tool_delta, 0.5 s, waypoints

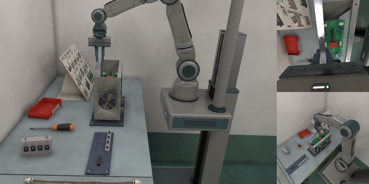R -185 352 1296, 0 100 0, 100 0 4, 18. Base. Camera 639, 2 38 93, 100 -6 0

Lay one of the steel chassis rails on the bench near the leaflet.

R689511500500500500495 B500500500
